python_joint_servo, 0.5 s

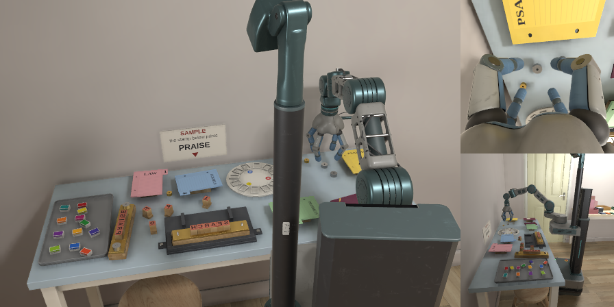R joints 34 -44 41 72 -1 66 -133, 669 -3 65, 0 1 -100, -81 59 0, 75, tips 0 -47 157, 47 0 158, 0 47 157, -47 0 158. Torso joints 504. Base. Camera -758 192 920, 85 9 -52, 8 -100 -4
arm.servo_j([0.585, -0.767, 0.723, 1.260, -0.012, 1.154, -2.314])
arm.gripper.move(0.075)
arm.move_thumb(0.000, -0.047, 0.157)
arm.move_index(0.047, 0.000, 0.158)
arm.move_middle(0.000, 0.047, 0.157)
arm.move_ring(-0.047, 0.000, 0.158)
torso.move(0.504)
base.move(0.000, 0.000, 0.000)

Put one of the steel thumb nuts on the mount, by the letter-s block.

arm.servo_j([0.589, -0.775, 0.756, 1.284, -0.010, 1.098, -2.311])
arm.gripper.move(0.035)
arm.move_thumb(0.000, -0.025, 0.154)
arm.move_index(0.021, 0.000, 0.152)
arm.move_middle(0.000, 0.021, 0.152)
arm.move_ring(-0.020, 0.000, 0.152)
